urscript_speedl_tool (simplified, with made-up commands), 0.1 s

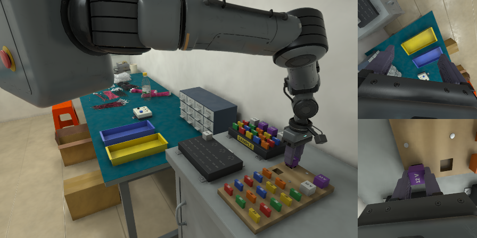R 395 500 671, 0 100 0, -89 0 -45, 31. L -253 135 902, 0 100 0, -97 0 24, 94. Base. Camera 550, -1 44 90, 100 3 0

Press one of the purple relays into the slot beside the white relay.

right: speedl(in_tool([-0.040, 0.031, -0.162, 0.00, 0.00, 0.00]), a=5)
right: rq_move(255)
left: speedl(in_tool([0.000, 0.000, 0.000, 0.00, 0.00, 0.00]), a=5)
left: rq_move(0)
set_base([0.000, 0.000, 0.00])
